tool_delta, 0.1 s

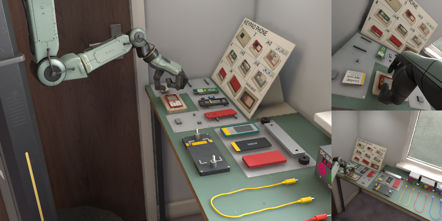R -4 629 1416, 0 100 3, 100 0 -4, 22, tips 22 28 129, 22 86 130, 8 52 89, -13 48 79. Camera 667, -2 45 89, 100 4 0

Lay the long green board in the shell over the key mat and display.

R504511491501499489503t500497499i500502500m500500499r500500500
